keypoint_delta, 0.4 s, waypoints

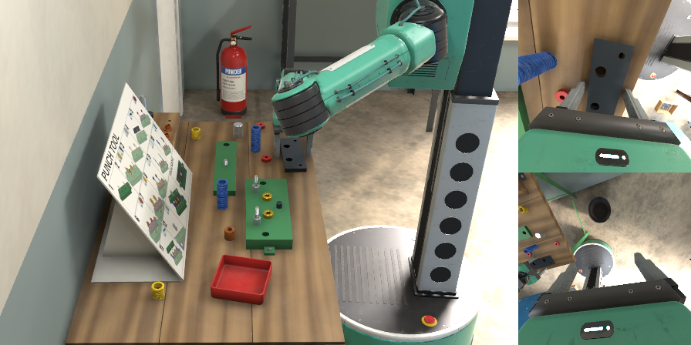R 30 626 2039, 0 100 0, 8 0 100, 110. L 110 948 1611, 1 100 0, 100 -1 6, 74. Base. Camera 962, 1 53 85, 100 -2 0

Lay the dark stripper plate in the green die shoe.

R500500500 L500500499472500500525499503 B500500500
